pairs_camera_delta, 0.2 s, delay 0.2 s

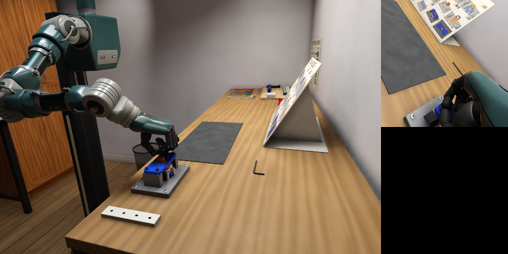R -68 76 666, 22 92 33, 95 -28 15, 0, tips 16 38 106, 20 54 107, 7 45 72, -9 41 64, -21 40 58. Base. Camera 318, -6 -95 -30

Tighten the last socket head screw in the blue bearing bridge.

position x=-1 y=+0 z=+2 rotation rx=+0.0 ry=-0.1 rz=+0.0 grip=+3 thumb thumb_x=+0 thumb_y=-4 thumb_z=+0 index index_x=+0 index_y=+5 index_z=+0 middle middle_x=+0 middle_y=+0 middle_z=-1 ring ring_x=+0 ring_y=+0 ring_z=-1 little little_x=+0 little_y=+0 little_z=+0 | base forward=+0 left=+0 turn_left=+0.0
